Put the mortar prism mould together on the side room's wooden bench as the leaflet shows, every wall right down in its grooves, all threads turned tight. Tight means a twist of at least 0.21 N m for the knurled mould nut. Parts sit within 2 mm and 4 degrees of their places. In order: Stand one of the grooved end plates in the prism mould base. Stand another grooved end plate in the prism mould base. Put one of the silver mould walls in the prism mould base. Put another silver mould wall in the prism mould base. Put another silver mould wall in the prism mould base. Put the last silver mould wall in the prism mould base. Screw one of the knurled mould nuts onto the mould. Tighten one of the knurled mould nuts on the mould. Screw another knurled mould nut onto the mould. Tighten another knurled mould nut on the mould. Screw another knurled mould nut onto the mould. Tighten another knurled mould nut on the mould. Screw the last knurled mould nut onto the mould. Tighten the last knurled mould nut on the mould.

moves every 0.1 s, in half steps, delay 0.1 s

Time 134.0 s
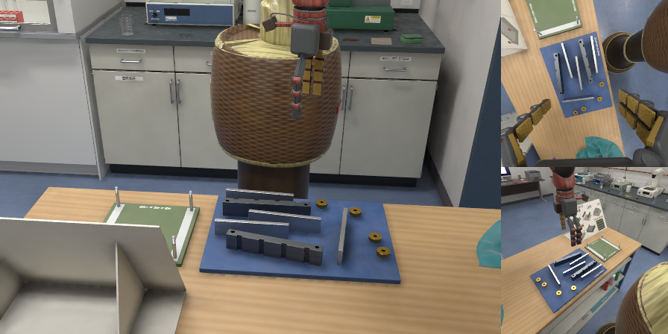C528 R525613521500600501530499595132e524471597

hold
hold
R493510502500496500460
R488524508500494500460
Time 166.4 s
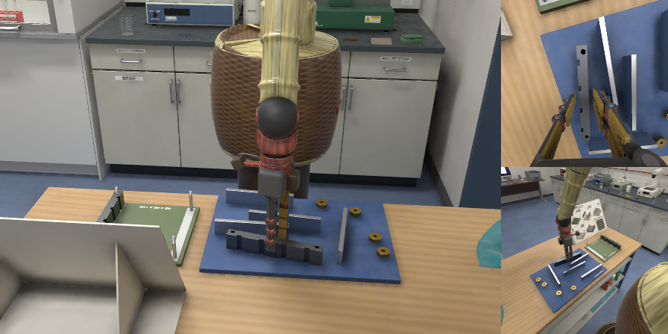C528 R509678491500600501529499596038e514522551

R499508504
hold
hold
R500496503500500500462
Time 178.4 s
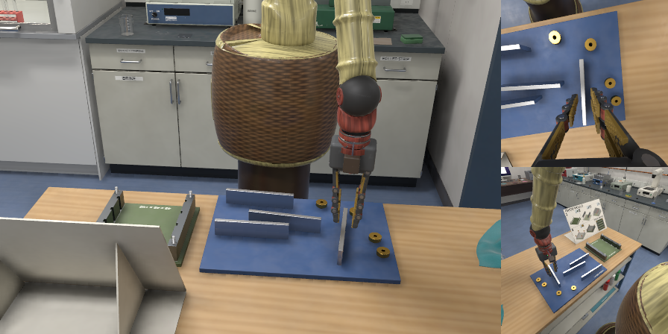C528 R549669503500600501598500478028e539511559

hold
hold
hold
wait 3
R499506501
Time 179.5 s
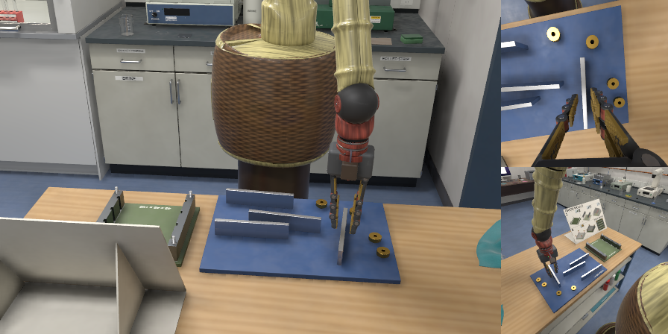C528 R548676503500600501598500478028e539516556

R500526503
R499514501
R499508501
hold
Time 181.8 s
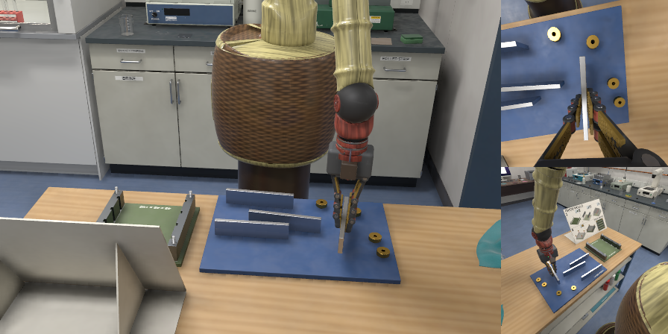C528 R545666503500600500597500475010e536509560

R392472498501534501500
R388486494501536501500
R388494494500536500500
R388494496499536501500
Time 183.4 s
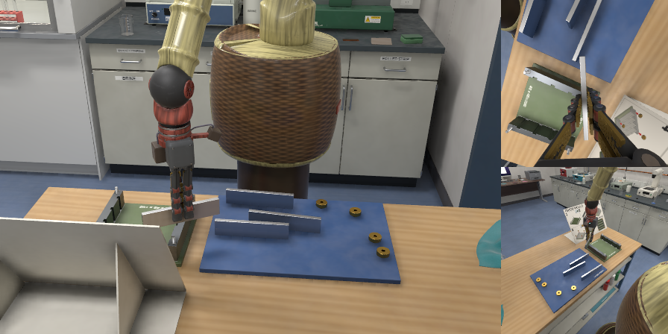C528 R451663497501600501528500404010e482517562

R413496498500534503500
R428500497500534503500
R450510499500536503500
R469518499499534501500
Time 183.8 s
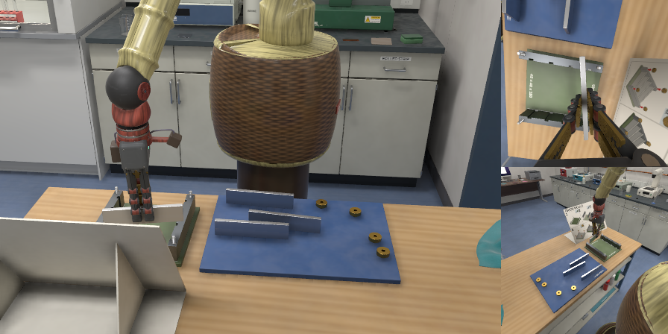C528 R436664496501600501505501400010e473523562

R487516499499522501500
R499510501499512501500
Re495510488
R503496503
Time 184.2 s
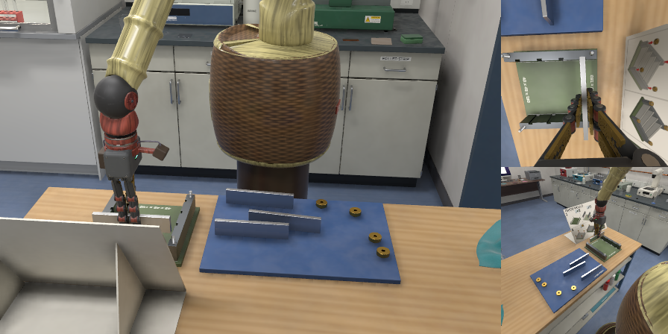C528 R433668496500600500490501400010e472526562

hold
hold
hold
R504492501
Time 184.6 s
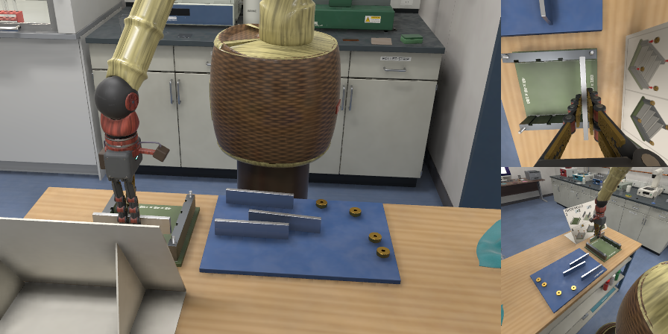C528 R433669496500600500491500400010e472526561

R507492501
hold
hold
hold
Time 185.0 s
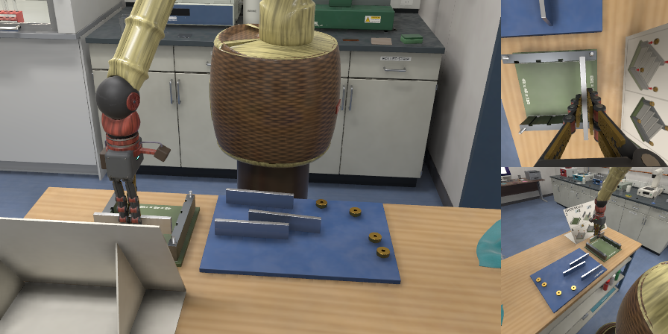C528 R433668496500600500491500400010e472525561

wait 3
R503498500
R501502501
R501504501
R501502501
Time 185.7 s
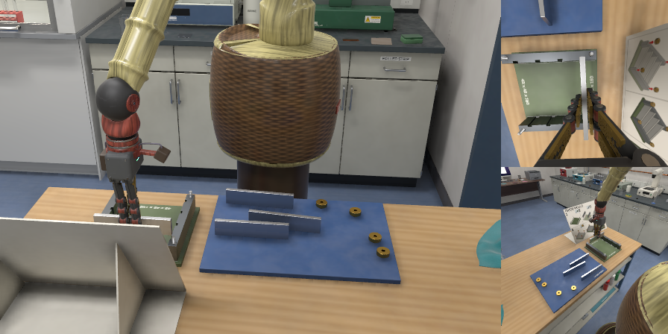C528 R433670496500600500491501400010e472527561

R501502501
R503502503
R503502503
R503502500
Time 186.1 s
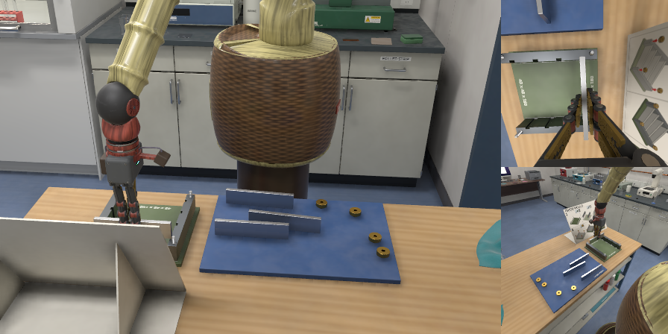C528 R433672496500600500491500400010e471528561

hold
hold
hold
R503502503
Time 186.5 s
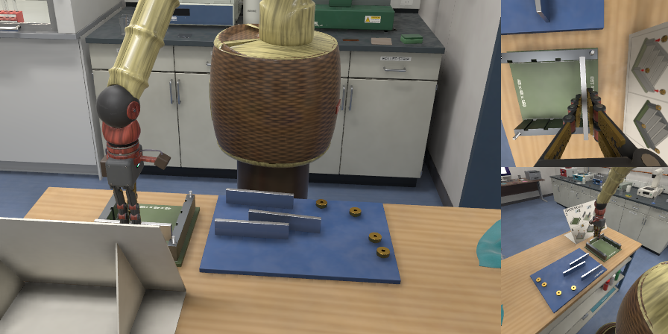C528 R433673496500600501491501400010e471529560

R503512503
R501522501
R501524501
R501520501
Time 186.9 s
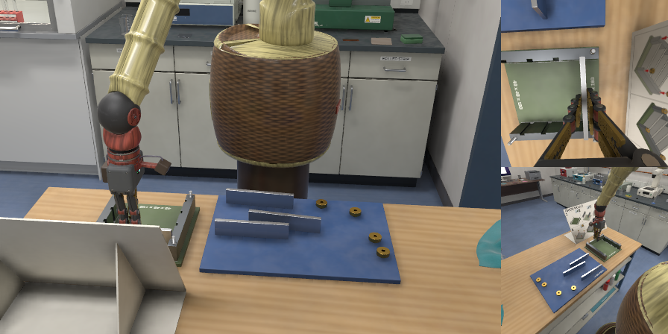C528 R433678496501600501491501400010e471533559

R503514503
R503508500
R504508501500500500514
hold
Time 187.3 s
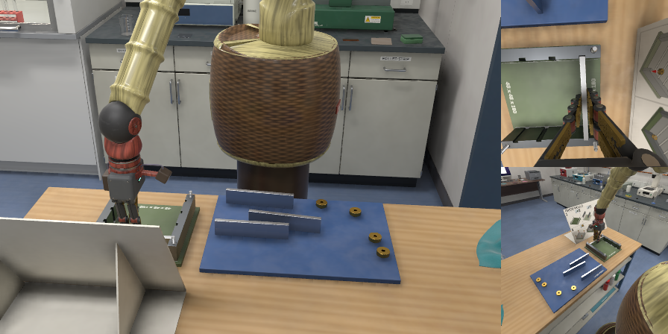C528 R433681496500600500491500400010e470535559

R501502501
hold
hold
hold
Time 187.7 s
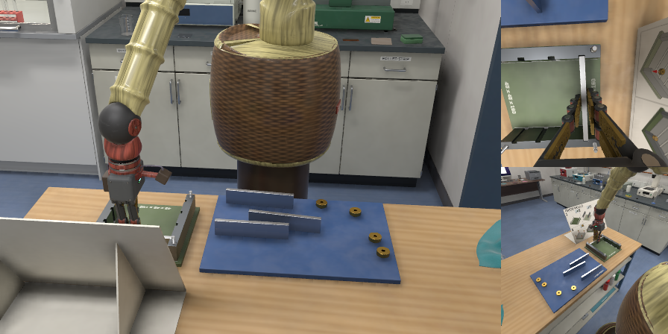C528 R433682496501600501491501400019e470536558

hold
R504494504
hold
hold
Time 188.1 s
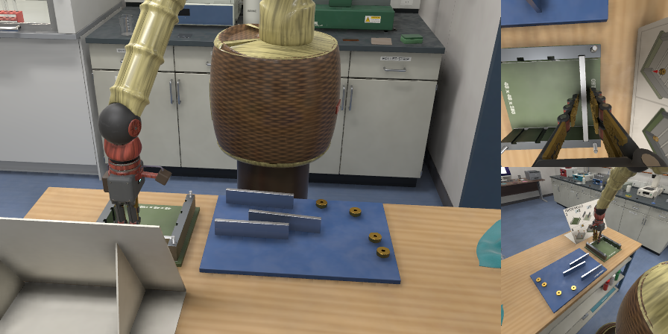C528 R433682496500600500491500400024e470536558

hold
R501486501500500500504
R503468503
R506442503
R514426505
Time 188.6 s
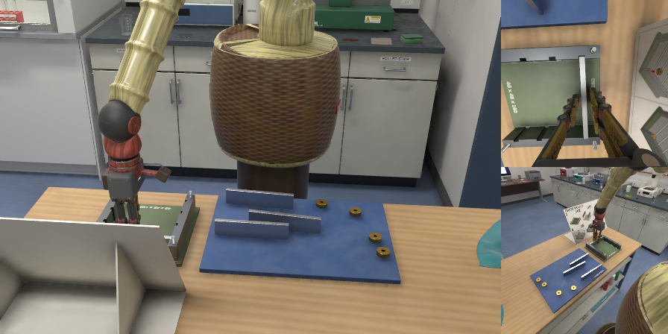C528 R434676496501600500491500400024e471531560

R544432507
R580454515
R603478520
R606488519
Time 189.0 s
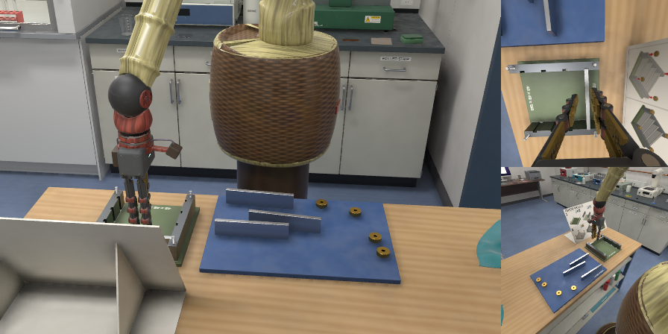C528 R444666498500600500491500400028e479518562

R605498521
R603498520
R605498521
R603496520
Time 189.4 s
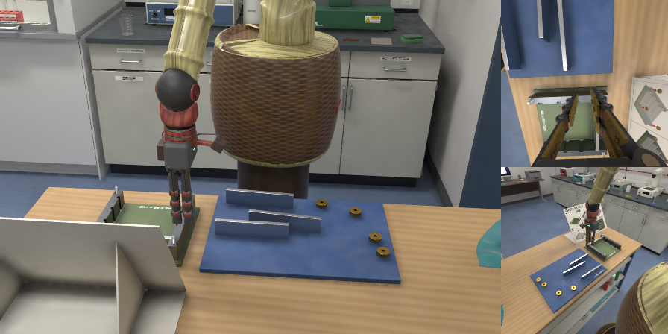C528 R469666503500600500491500400028e491512562

R597498520
R590500519
R579502517501502499500
R566502513
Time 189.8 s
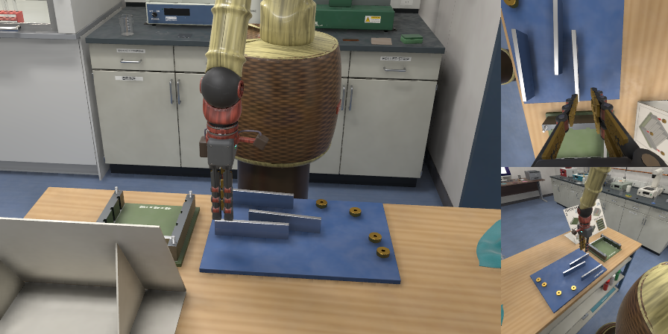C528 R487667506500600500491500400028e502509562

R550504510
R539506511
R523506507
R512504505
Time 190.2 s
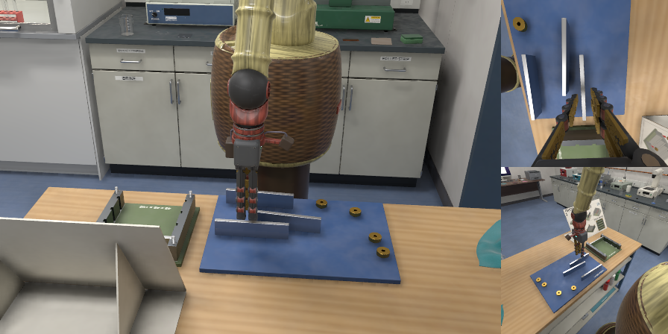C528 R497668508500600501490501401028e507509561

hold
hold
hold
hold
hold
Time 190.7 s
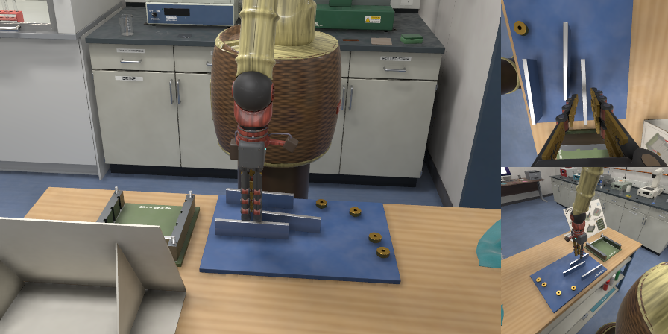C528 R498669508500600501490501401028e507509561

R497498503
R496498504
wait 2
R499496501
hold
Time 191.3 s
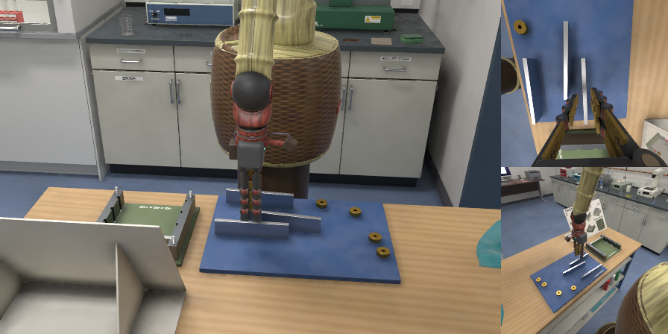C528 R497669509500600501490501401028e507509561

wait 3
R499506501
R499518501
R500532503
R500538503
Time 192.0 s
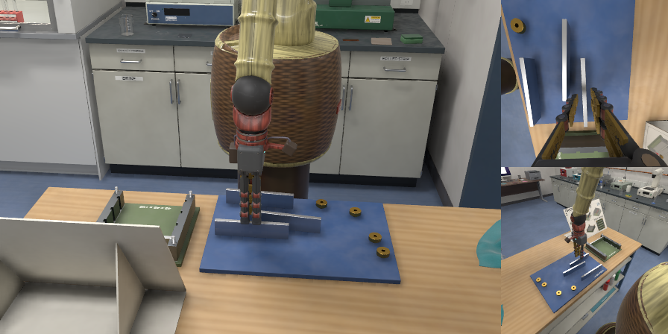C528 R497674508500600501490501401028e507513559

R499536504
R497526503
R499516504
R499510504
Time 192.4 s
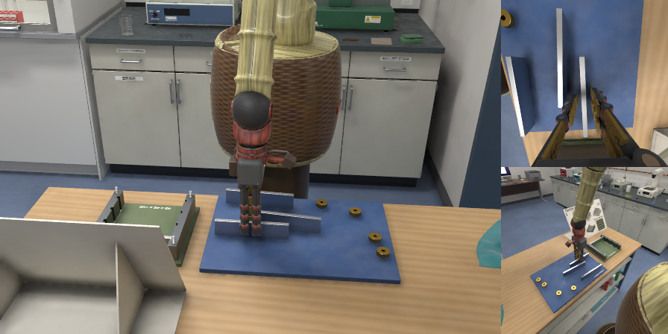C528 R497680509500600501490501401028e506518557

hold
hold
R499496501497500500472
hold
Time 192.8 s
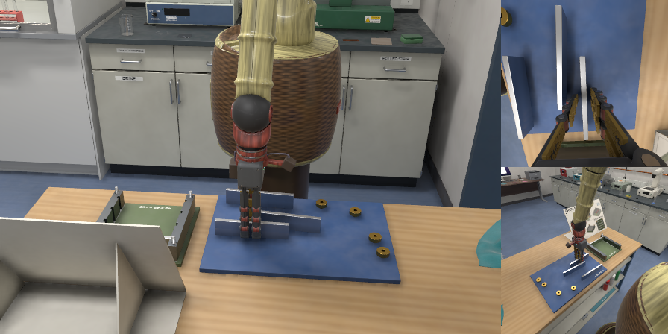C528 R497680508500600500490500401028e506518557

R500496503500500500500
hold
hold
R499498501
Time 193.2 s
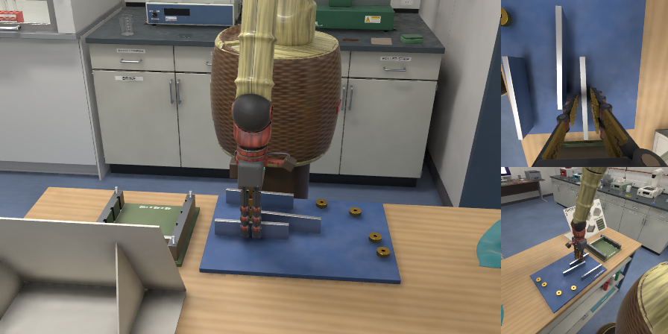C528 R497680509500600501490501401019e506518557

hold
hold
hold
hold
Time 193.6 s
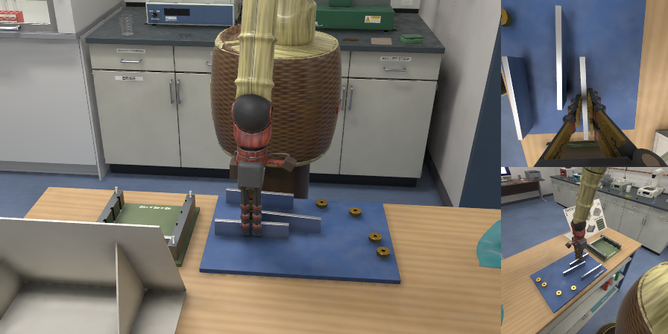C528 R497681508500600501490501401010e506518556

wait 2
R497484503
R497468503
R497438500
R492414503
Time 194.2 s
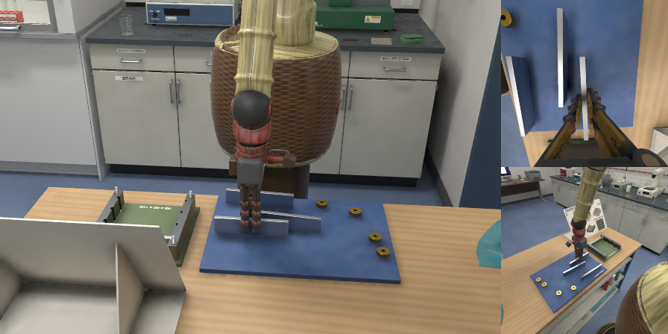C528 R497675509500600500490500401010e506514559

R460418502
R425440506
R398468503
R390486501
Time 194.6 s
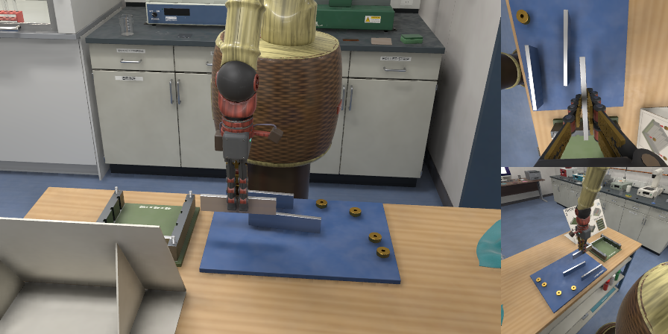C528 R481663509501600500490501401010e499506564

R391496502
R394494505
R394492505
R394490505
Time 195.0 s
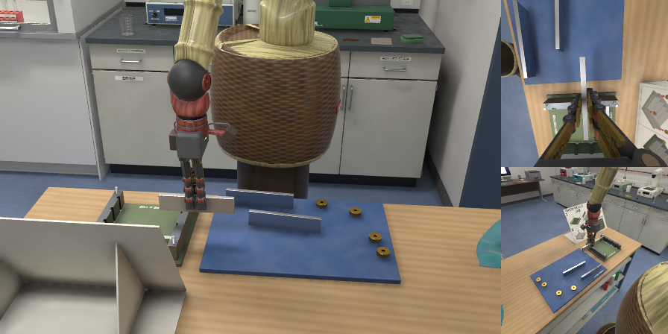C528 R459663509501600501490501401010e487509566

R400494504
R407494502
R419498500
R435502501
